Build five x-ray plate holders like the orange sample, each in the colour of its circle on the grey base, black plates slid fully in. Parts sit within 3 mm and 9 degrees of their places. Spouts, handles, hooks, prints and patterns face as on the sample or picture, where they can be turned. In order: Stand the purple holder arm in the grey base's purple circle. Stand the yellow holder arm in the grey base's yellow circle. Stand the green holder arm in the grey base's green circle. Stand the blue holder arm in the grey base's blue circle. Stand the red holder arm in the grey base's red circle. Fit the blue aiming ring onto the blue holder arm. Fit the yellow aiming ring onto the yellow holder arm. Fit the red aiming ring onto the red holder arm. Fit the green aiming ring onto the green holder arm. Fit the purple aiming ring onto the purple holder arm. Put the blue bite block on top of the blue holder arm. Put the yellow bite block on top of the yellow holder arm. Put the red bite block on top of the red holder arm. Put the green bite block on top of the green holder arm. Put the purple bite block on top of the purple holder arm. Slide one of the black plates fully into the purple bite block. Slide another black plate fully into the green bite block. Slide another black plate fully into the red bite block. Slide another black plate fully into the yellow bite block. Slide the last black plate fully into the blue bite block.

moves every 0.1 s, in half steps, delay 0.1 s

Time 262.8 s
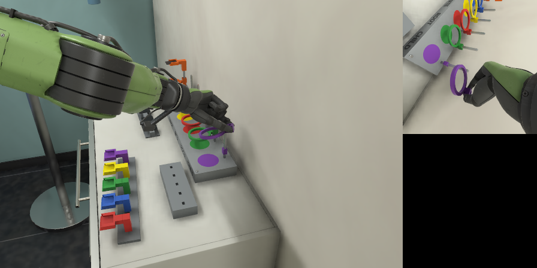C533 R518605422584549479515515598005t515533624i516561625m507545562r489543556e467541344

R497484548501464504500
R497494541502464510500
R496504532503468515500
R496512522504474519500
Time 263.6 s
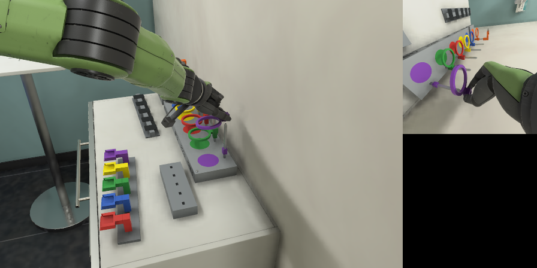C533 R517606436574566517473506596005t515533624i516561625m507545562r489543556e470529348

hold
hold
hold
hold
R499502498
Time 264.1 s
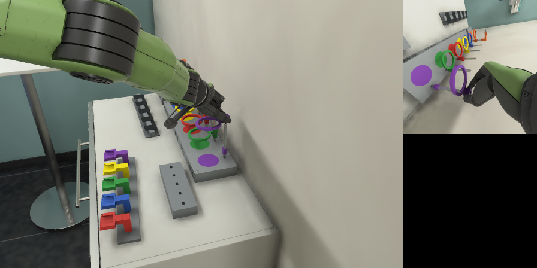C533 R517607436571568518472503596005t515533624i516561625m507545562r489543556e470530348

R499504498
R499506498503500500500
R500506500
R500508500504500502500
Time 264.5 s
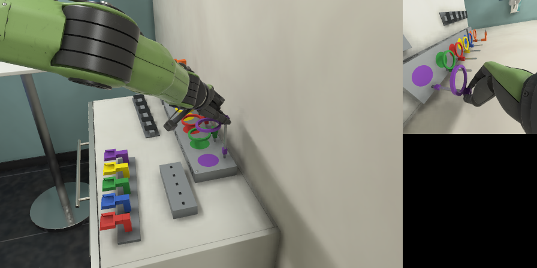C533 R517608435571568519473502596005t515533624i516561625m507545562r489543556e470532347

R500510500504502502500
R503508500506502501500
R506508501
R504510499504500499500
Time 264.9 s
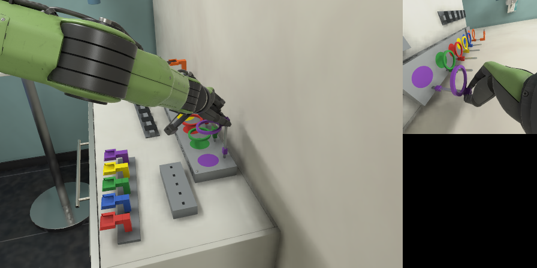C533 R517610435570568520474498596005t515533624i516561625m507545562r489543556e469536346

R501512502
R499512498
R499512498500498500500t504511497
R499510498
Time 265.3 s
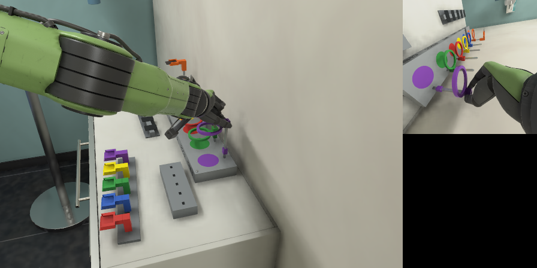C533 R517611436571567522473497596004t513533624i516561625m507545562r489543556e468540345

R498508497499498498500
R499506498499498498500
hold
hold
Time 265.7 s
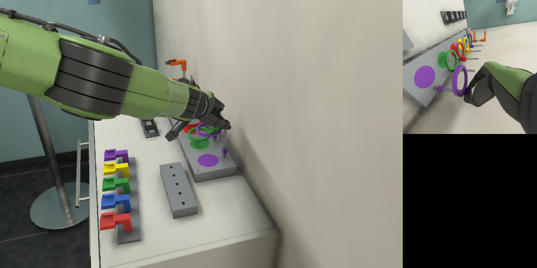C533 R517612436571567523472498596005t514533624i516561625m507545562r489543556e467541345

hold
R500508497
R500520497e499518498
R499538498e499536498
R500552500e496552498
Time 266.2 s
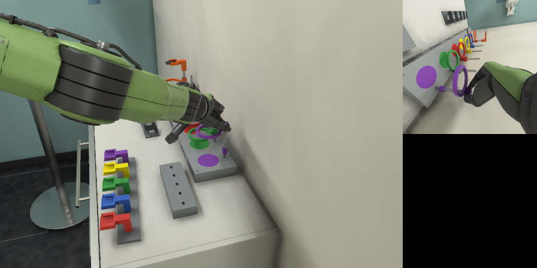C533 R517615435571567523472497596005t514533624i516561625m507545562r489543556e467543344

R503560500e495560496
R503560500t505512497e495560496
R502552499e499550498
R502538499e506530501
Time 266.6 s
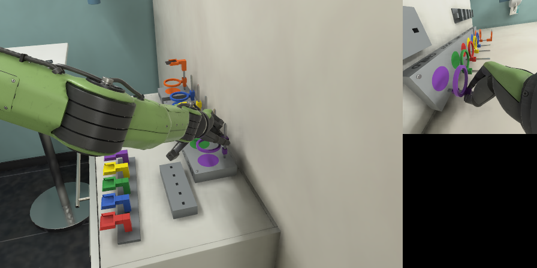C533 R517627435571566523472497596005t515533624i516561625m507545562r489543556e466557344

R500522500e507512503
R500508500
hold
hold
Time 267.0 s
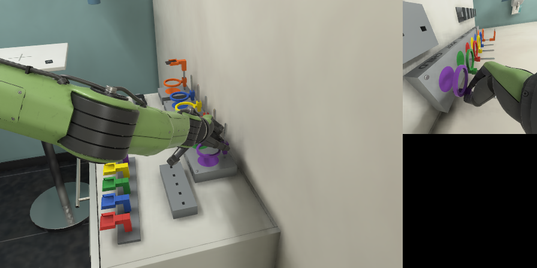C533 R517629436571567523472498596005t515533624i516561625m507545562r489543556e467558344

hold
Rt503510497i501491497
Rt501504499i500496499
R499504498t500499500i500501500
R499502498497498500500t500498500i500502500
R496498498495498496500t501497500i500503500
R491492497490496492500t501496500i500504500
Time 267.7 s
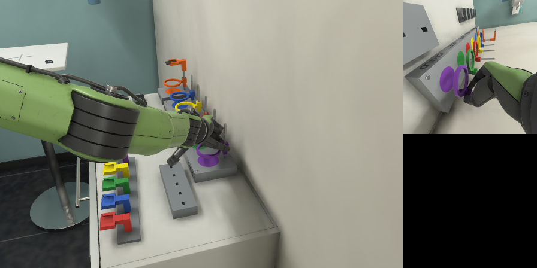C533 R517630435571567522471499596008t514531624i515563625m507545562r489543556e468557345

R483484497485494489500t501492500i500507500m500499504r500499504
R479480498483496485500m500499506r500499505
R481474504488506489500t500496500m500500507r501499505
R485470506497518492500m500500506r501499505
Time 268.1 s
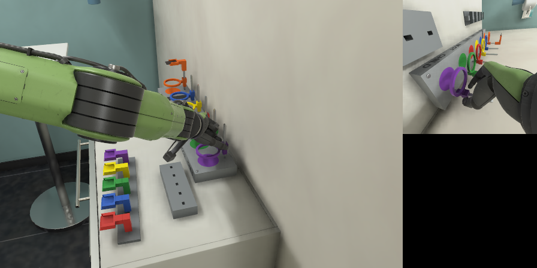C533 R514627435576563518469510594017t515524624i515569625m507544566r489542559e470550346

R486468505503524493500m500500505r500499505
R488466501503524493500m500500502r500499504
R492470499504520495500m500500502
R494478499505516497500
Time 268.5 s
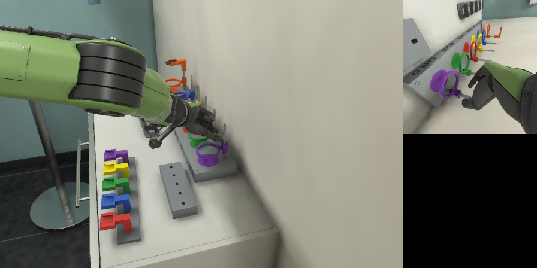C533 R511620435581559506484512598019t515523624i515570625m507544572r490541565e471542351

R496488498503510498500
R499496498
hold
hold
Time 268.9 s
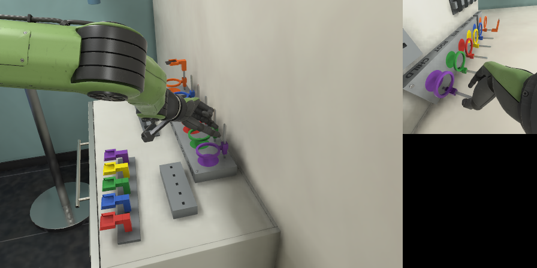C533 R511617435582557501492510599019t515523624i515570625m507544574r490540566e472539353

R500498500
R500490500e499496496
R500474500e500482493
R499458498e500456503
